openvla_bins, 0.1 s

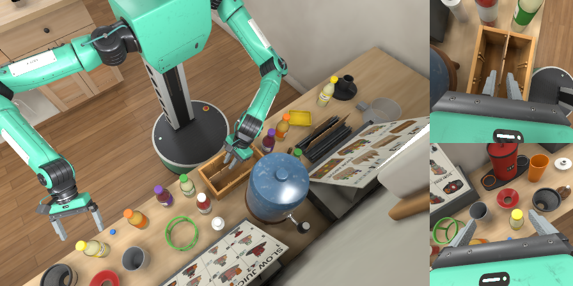R -425 283 793, 21 93 29, -97 23 -3, 110. L 59 84 1015, -32 69 65, -61 -68 41, 22. Camera 1055, -5 -48 -88

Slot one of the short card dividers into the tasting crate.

128 128 128 128 128 128 255 133 119 118 127 121 117 51
